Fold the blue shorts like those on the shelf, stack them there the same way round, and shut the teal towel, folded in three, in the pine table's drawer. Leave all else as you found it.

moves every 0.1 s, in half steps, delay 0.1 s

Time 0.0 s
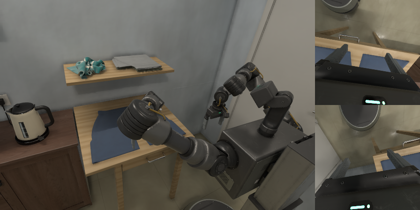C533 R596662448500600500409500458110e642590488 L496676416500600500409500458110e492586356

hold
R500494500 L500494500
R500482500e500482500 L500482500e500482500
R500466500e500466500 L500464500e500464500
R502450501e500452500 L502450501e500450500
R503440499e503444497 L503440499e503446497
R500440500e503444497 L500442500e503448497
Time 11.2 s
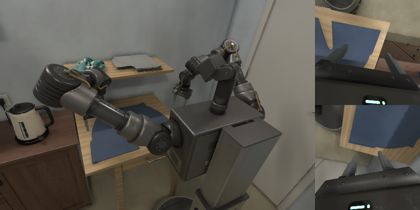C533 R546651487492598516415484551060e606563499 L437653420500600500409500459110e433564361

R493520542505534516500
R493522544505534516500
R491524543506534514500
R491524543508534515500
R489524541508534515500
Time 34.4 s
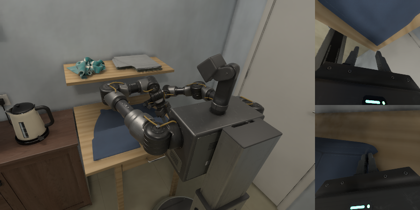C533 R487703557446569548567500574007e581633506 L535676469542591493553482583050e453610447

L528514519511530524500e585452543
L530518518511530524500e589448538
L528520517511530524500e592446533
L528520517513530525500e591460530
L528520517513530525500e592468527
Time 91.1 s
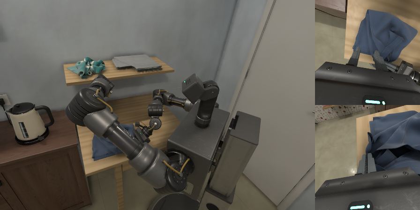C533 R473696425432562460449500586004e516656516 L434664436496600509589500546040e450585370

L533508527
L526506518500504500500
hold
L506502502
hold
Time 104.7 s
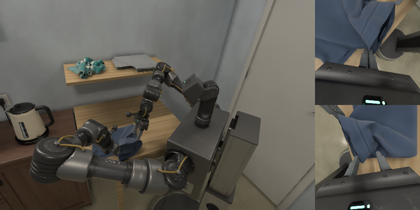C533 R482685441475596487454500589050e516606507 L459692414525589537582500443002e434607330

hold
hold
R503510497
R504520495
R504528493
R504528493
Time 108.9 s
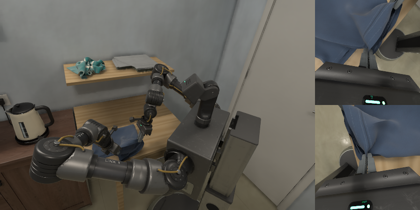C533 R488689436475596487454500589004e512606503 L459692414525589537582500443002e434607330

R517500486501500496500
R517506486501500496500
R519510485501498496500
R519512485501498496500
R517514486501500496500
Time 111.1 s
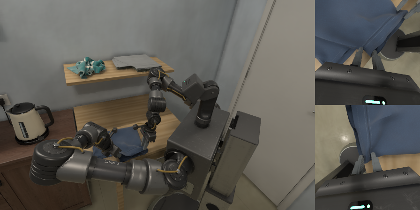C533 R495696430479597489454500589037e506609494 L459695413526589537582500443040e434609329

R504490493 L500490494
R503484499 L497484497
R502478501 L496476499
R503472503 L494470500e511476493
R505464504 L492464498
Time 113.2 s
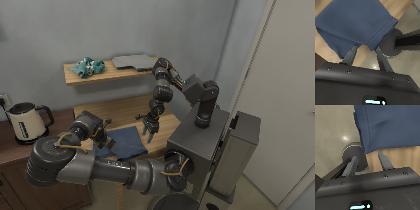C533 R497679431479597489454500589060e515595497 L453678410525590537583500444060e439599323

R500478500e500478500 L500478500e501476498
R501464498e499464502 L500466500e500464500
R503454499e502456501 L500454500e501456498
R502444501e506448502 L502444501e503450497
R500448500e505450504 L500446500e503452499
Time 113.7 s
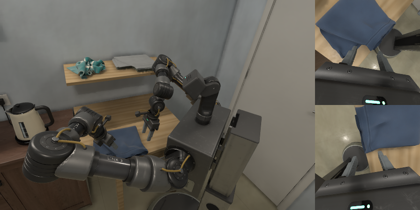C533 R498672430479597489454500589060e515587497 L453671410525590537583500444060e440591323

R500452500e503454503 L500452500e501454498
R500460500e499458502 L500460500e498460499
R500458500e499456502 L500458500e498458499
R500458500e499456502 L500458500e498456499
R500454500e499456502 L500454500e500454500
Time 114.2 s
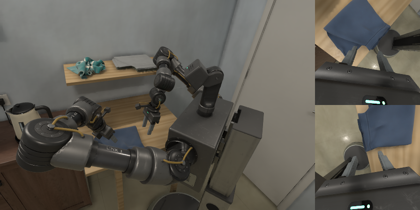C533 R497661431479597489454500589060e516576497 L453660410525590537583500444060e440580323

R500456500e499456502 L502456501e500454500
R500456500e499456502 L502456501e500456500
R500456500e500456500 L500456500e500456500
R500456500e500456500 L500456500e501456498
R500458500e500456500 L500458500e500458500
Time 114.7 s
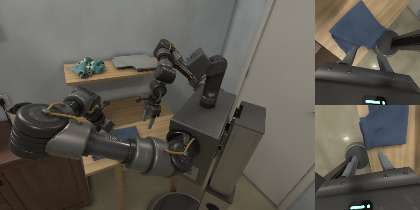C533 R497650431479597489454500589060e516565497 L454649410525590537583500444060e440569323

R503458499e499458502 L500458500e500458500
R502458501e499458502 L500458500e498458499
R500456500e499456502 L500456500e500456500
R500456500e499456502 L502456501e500456500
R500456500e500456500 L500456500e500456500
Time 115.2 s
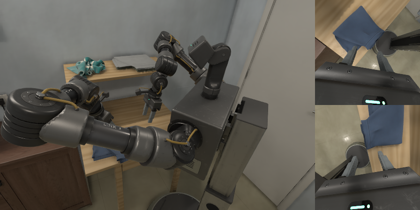C533 R497640431479597489454500589060e515555497 L453639410525590537583500444060e440559323

R500456500e499456502 L500456500e500456500
R500458500e499456502 L500458500e498458499
R500464500e496462501 L500464500e497460501
R500476500e494470500 L500476500e496468501
R500488500 L500488500e497482501
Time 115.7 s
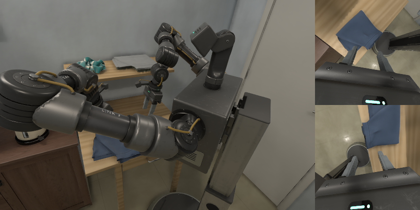C533 R498630431479597489454500589060e515546497 L453629410525590537583500444060e439550323

Le499494502
hold
hold
hold
B500500501
B500500510
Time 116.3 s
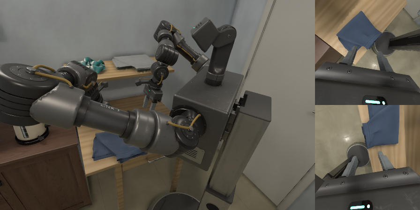C533 R497629431479597489454500589060e515545497 L453628410525590537583500444060e439549323

B500500526
B500500541
R500498494500500500500 L500500494 B500500546
B500500537
B500500518
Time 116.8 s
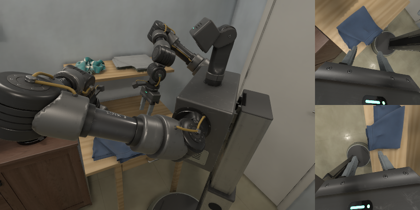C533 R493629422480597486445500583060e502545489 L452628397520590539589500454060e448549307

R502500507 L502498507 B500500504
B500500500
L502498507500500500500 B500500502
B500500505
B500500508
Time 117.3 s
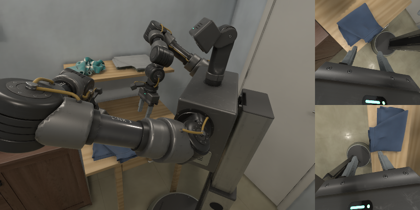C533 R493629421480597486443500582060e501545488 L452628395520590540590500456060e450549306

L499500496 B500500510
B500500510
B500500511
B500500512
B500500514
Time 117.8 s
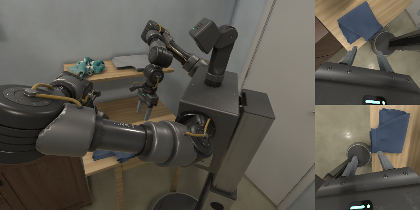C533 R492629418481597485440500580060e497545485 L452628390518590541591500459060e453549301

B500500515
B500500516
B500500517
B500500517
B500500518
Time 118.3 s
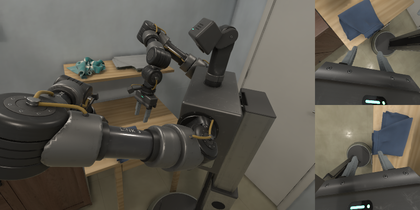C533 R490629413482597484435500576060e492545481 L452628384516590542593500464060e458549295

B500500518
B500500518
B500500518
B500500519
B500500519
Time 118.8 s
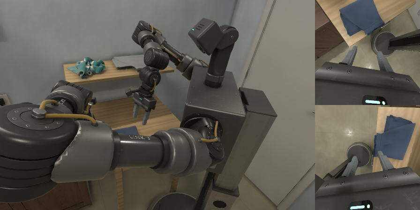C533 R489629408483597483431500572060e486545476 L453628376513590543595500470060e465549287

B500500518
B500500518
B500500517
B500500516
B500500515
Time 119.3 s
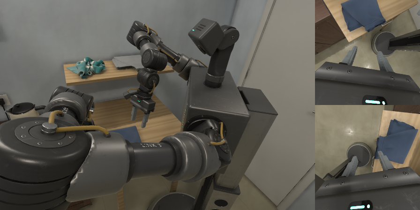C533 R488629403484597482426500567060e481545470 L454628368510589543597500476060e471549281

B500500515
B500500514
B500500513
B500500511
B500500510
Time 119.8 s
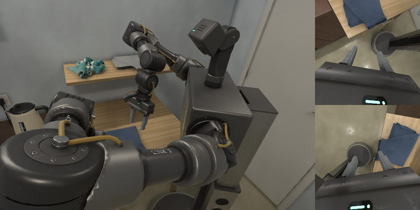C533 R488629398485597481423500563060e477545466 L455628362508590544598500481060e477549276

B500500508
B500500507
B500500505
B500500504
hold
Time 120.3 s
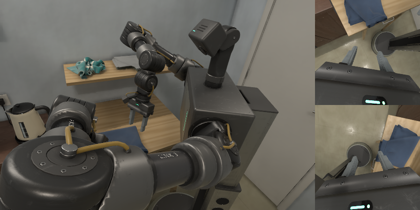C533 R487629396485597481421500562060e475545464 L456628360507590544599500484060e479549274

hold
hold
hold
hold
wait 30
B498500496
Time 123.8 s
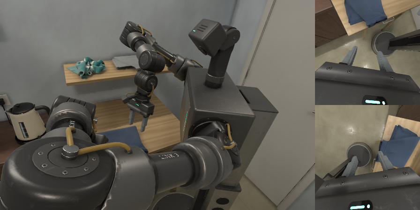C533 R487629396485597481421500561060e475545463 L456628359507590544599500484060e480549274

B490500484
B480501466
B470501449
R511496505 L510494507 B465502439
B463502437
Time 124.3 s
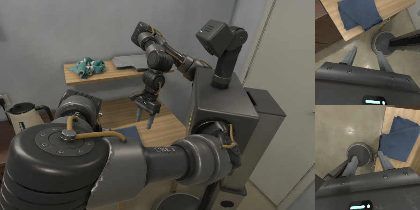C533 R500629405483597483430500571060e496545474 L464628373513589543596500471060e476549285

B466502442
B473501456
B484501473
L493504496 B494500493
B501500511
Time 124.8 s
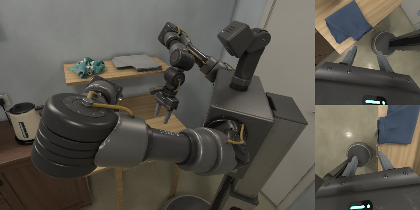C533 R515629413480597485440500580060e520545481 L475628386518590541591500459060e474549298

R494502500 L494502498 B503500526
B505500539
R502500494 L502498494 B506500551
B507501562
L501500496 B508501571
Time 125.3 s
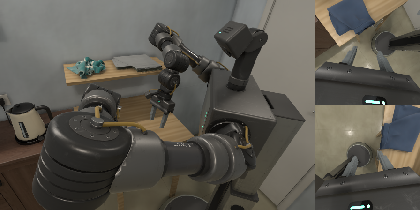C533 R508629402483597483429500570060e504545470 L473628369512590543596500473060e486549281

B509501576
L499500497 B509501578
R500500500 B509501579
B509501576
B508501570
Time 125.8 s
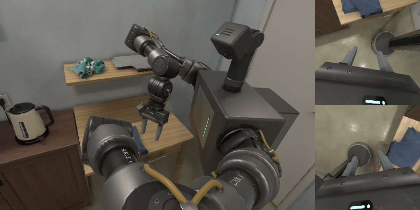C533 R502629379489597479412500548060e479545443 L477628337500589545600500500060e515549257

B507501562
B506500552
L501500504 B505500540
B503500527
B502500513
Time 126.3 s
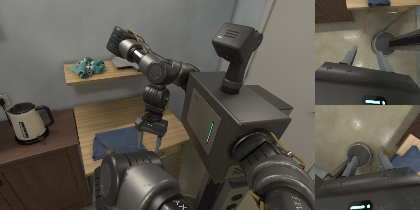C533 R502629364492597477405500532060e468545424 L485628319492589544598500517060e535549246

R501498504 L499498504 B508500504
B521500499
B536500499
L488506498 B547500498
B548500498
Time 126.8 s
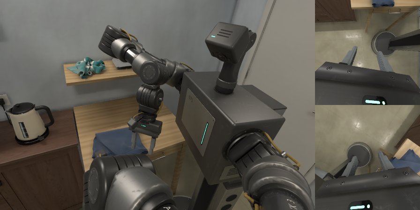C533 R491629361492597477405500531060e456545419 L473628315491590544598501518060e524549243

B541500498
B526500499
B510500498
B501500494
B500500487
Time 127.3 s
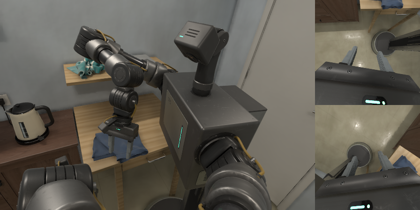C533 R478629358493597477405500532060e445545418 L460629313493589544599500517060e510549240

B502500479
R487504500 B504500470
L485506500 B505500462
R495502503 B506500454
L505496506 B507500447
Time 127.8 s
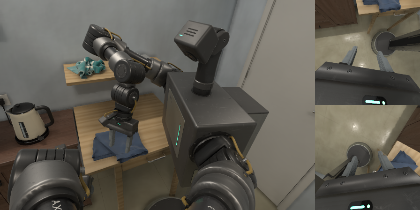C533 R473629367490597478410500543060e448545430 L451629324498589545600500506060e493549246

B507500440
B507500435
B508499430
B510499425
R499500504 L499500502 B510499421
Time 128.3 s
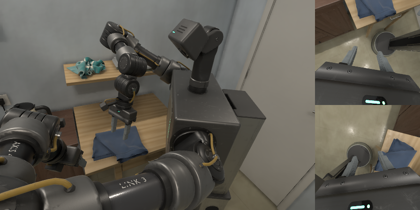C533 R469629387485597481422500563060e459545455 L437628351508589544598500482060e459549266

B510499419
B510499416
B511499414
B511499413
B511499412
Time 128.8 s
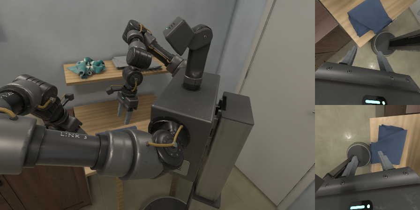C533 R471629413480597486445500583060e481545481 L429628388521590539588500453060e424549300

B511499412
B510499414
B510499416
B510499418
B510499424
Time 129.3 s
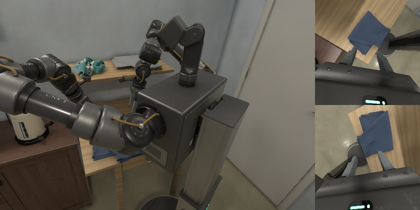C533 R480629438477597493473500596060e510545499 L433628427532590531570500429060e401549344

B509499428
B508499433
B508499438
B507499444
R499500497 L501500498 B506500450
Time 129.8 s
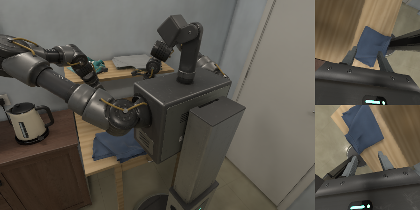C533 R492629455476597499496500600060e535545507 L443628455538590523551500414060e393549382

B505500459
B504500465
B503500473
L499500497 B502500481
B501500490
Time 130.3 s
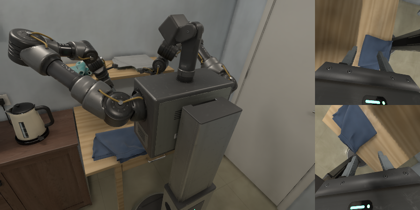C533 R498629461476597502508500600060e548545508 L451628468541590518541500409060e392549401

R499498497
L499498497
hold
hold
hold
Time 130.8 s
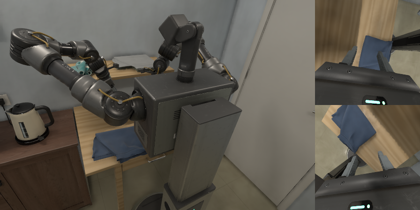C533 R499629461476597502509500600060e549545508 L451628468541590518540500408060e392549402

R494510505499498502503 L494510498500500500503
R487522507499494502500 L488522492
R478536510499490502496 L477538487
R469546511499488504500 L469548484497498501495
R464556516498486506500 L464558482
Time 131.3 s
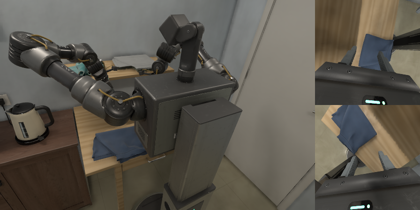C533 R495635463474597500503501600063e546551511 L447634465541590518541500409059e390553400

R463562518498484506500 L464562482
R465564518498482506500 L464564482
R466562517498482508500 L465564483497500501500
R466560515498482508500 L465562483497498501500e482550490
R468560515498482508500 L469562484
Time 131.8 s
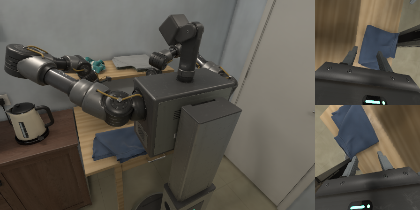C533 R486650466470595494489503599058e544569516 L439649461540590517541499409058e385563397

R468558515498482506500 L471560485497498501500
R471558514498482506500 L473558487
R472556514500482508500 L474556488e491542495
R475556513500484508500 L476558488499498502500e490548493
R475554513498484508500 L478556489e492546493
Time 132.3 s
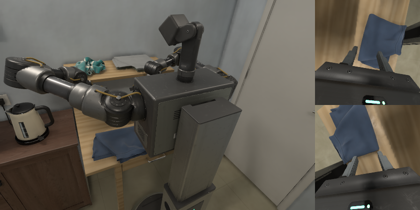C533 R479664470467594488474503596058e545584519 L432663458539591516542498409058e382574395

R476554511498482506500 L481554492497498501500
R478552510498482506500 L483552493
R481552509498482508500 L487552494
R482550509498486506500e503540499 L489552495499500502500
R483550507499488504500e501534498 L491552495497498501500
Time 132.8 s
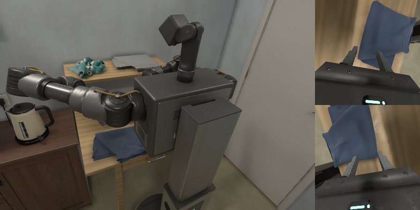C533 R474676472465592481460504592058e546596519 L428676456538591515543497410058e381582396

R484548505497492501500 L494548498
R486548506 L492548498498500499500
R487546507498498499500 L494546500498500499500
R490544505498498499500 L494544500
R491540503498498499500 L496540501498500499500
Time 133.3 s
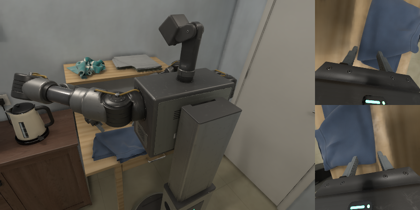C533 R470688473466591478456505590058e544604517 L427688456539591513544494410058e382588399

R491536503498498499500 L497534503498500499500e503536503
R495528503498498499500 L499528502
R497520503 L499520502
R497510501 L498510499500500500500
L500504500
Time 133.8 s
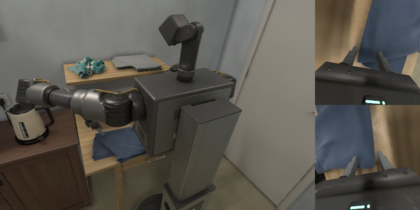C533 R469694474467591476455507589058e544608516 L426694456539591512543493410058e382594400

R501500498
hold
hold
R498506499 L500506500
R497512501 L501512503
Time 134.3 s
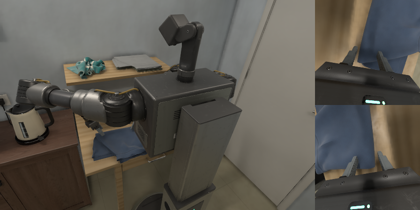C533 R469694474466591476455507589058e543608516 L426694456539591512543493410058e382594400

R497518501 L501518503
R497518501 L501518503
R496518499 L499518502
R496518499 L499516502
R496518501 L501518503
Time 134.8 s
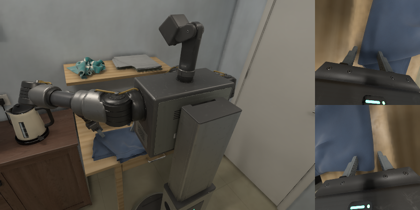C533 R468699474467591476455507589058e542611515 L426699457539591512543493410058e383597401

R497516501 L501516503498500499500
R497510501 L501512503
hold
hold
hold
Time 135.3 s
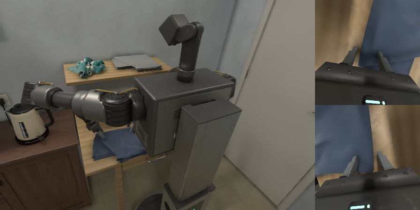C533 R467701474466591476455507589058e542613514 L426701457540591511543492410058e383599403

hold
R500502500 L500502500
R500504500 L502504501
R499506497 L504506501
R499506497 L504506501
L504506501
